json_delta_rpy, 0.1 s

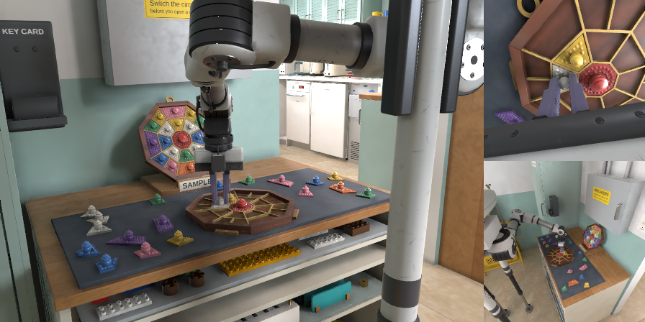R 599 289 41, -1 0 -100, -28 -96 0, 15. Base. Camera -309 513 365, 93 -29 -24, -30 -95 -3

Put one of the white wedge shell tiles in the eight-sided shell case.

{"arm": {"position": {"x": -0.1, "y": 0.0, "z": -0.4}, "grip": 0.28}}
